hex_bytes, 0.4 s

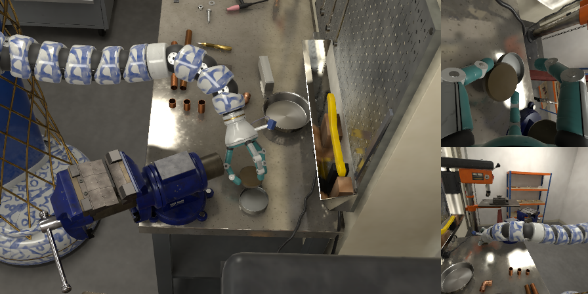R 155 1221 799, 36 60 -72, -64 -41 -66, 74, tips 0 -45 147, 38 22 147, -40 24 147. Camera 1286, 4 81 59, 100 -5 0

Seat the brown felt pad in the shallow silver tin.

8638E299C7E77F68399618008008007F07F07FF80C7FC808
